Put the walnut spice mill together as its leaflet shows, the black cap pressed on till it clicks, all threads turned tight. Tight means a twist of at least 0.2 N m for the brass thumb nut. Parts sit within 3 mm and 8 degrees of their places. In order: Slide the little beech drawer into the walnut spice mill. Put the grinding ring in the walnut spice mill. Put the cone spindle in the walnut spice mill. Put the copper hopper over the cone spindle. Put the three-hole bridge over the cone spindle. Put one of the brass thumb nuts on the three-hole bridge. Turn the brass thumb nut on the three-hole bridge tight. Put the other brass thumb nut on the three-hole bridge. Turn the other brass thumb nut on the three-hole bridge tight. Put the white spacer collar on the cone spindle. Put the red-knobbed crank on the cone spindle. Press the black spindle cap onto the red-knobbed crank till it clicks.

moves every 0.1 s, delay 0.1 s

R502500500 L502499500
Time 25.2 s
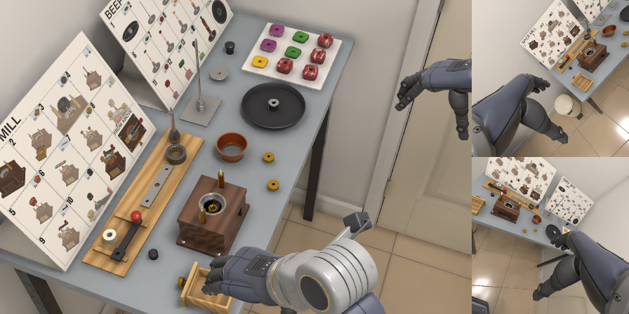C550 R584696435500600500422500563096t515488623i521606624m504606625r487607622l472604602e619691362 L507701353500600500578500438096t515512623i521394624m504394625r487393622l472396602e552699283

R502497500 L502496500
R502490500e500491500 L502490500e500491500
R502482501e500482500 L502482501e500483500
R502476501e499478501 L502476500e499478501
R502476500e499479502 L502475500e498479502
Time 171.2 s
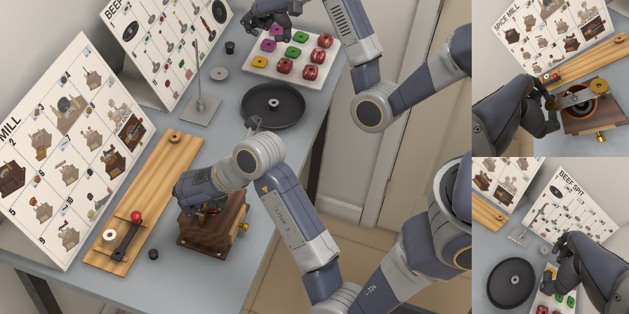C550 R517728527500600500408500538022t516521606i517573608m506544574r490540566l479539559e573730475 L482747424500600501597500476012t517472607i517436608m506455562r490457556l478458551e544738362

L501500500500511501500t500498499i500503499
Lt500501500i500499500
Lt500503500i500498500
Lt499504500i499497500
Lt499504500i499497500
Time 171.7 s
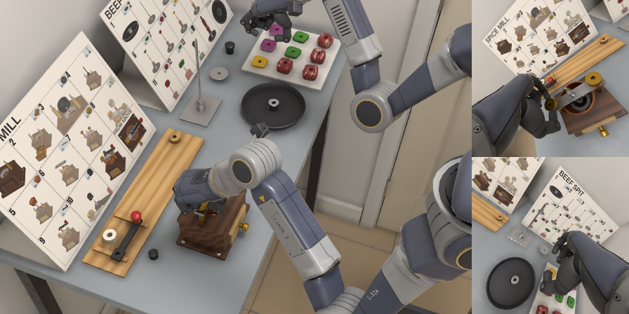C550 R517728527500600500408500538022t516521606i517573608m506544574r490540566l479539559e573730475 L482747424499600501593501463015t518474607i517434609m506455562r490457556l478458551e545739360

Lt500501500i500497500m500500501
Li500498499m500501505r500501502l500501501
L500499497t500499500m500501506r500502506l501502505
L498500489m500500506r500502504l500501504
L497500481499500500500m500500506r500502506l501501506
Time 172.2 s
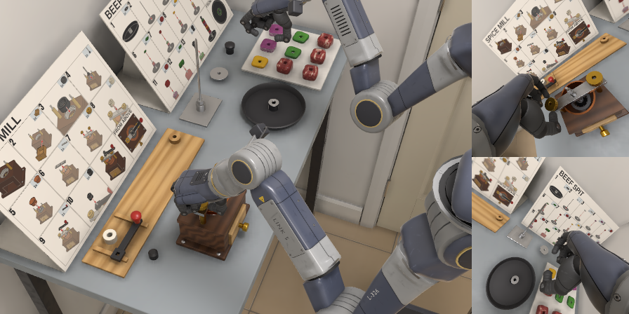C550 R517728527500600500408500538022t516521606i517573608m506544574r490540566l479539559e573730475 L482747423499600501593501463018t517476607i517430608m506456568r490459560l478460554e545739360

L503500483m500501505r500501505
L510500490m500501504l501501504e508503495
L509500496r500500502l500500502
Ll500500501
hold
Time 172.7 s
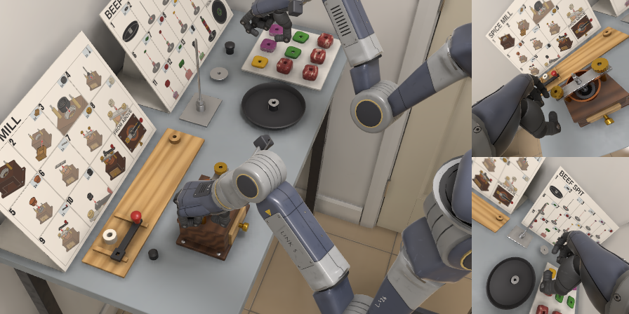C550 R517728527500600500408500538022t516521606i517573608m506544574r490540566l479539559e573731475 L484747417499600500593501463018t517476607i517430608m506457574r490460566l479461559e550741358

hold
L509499521
L515499541
L502500538i501503499
L484500518i501507498
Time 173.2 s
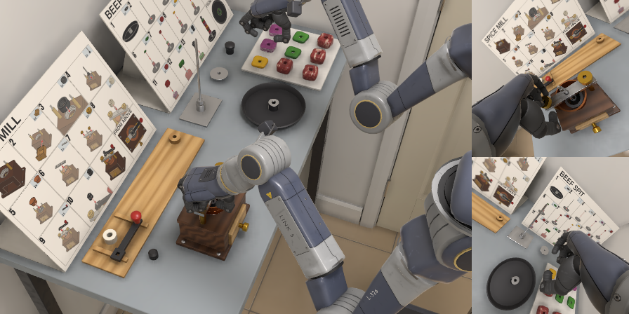C550 R516728526500600500408500538022t516521606i517573608m506544574r490540566l479539559e573730475 L487748428500600500593500463019t517476607i517428608m506457574r490460566l479461559e546739361

L477498486i500502500
L482499462
L500499462
L515500476t494495498e520508491
L524502511t498498499e506503502
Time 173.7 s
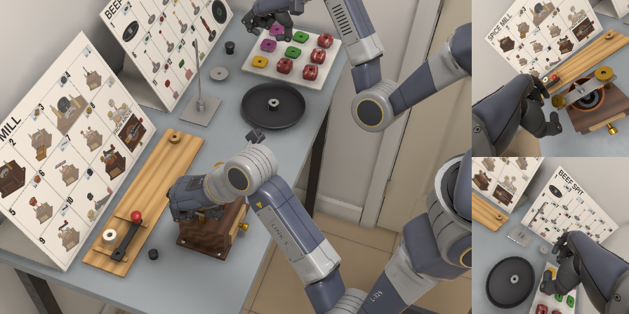C550 R517728527500600500408500538022t516521606i517573608m506544574r490540566l479539559e574731475 L481747419499600500593501463018t518477607i517431608m506457574r490460566l479461559e546739359

L519500537e489496512
L502499538
L486499520i501507498
L478499487i500501499
L482499462
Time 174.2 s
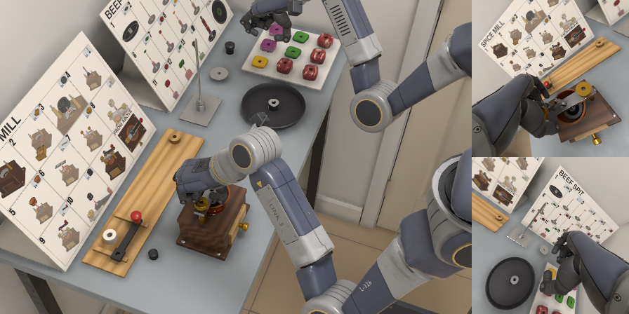C550 R517728527500600500408500538022t516521606i517573608m506544574r490540566l479539559e573730475 L481747430500600500593500463017t517476606i517431608m506457574r490460566l479461559e541737363

L500500461
L514501474t493496499
L523502511t497498499
L519500537e488495511
L503499538t499500500
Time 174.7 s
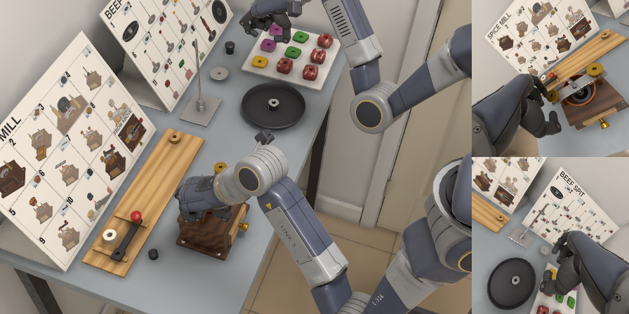C550 R516728526500600500408500538022t516521606i517573608m506544574r490540566l479539559e573730475 L485748422499600500594501465019t517475606i516425609m506457574r490460566l479461559e548740359

L486499520i501506499
L478498487
L482499461
L500500461
L515500475
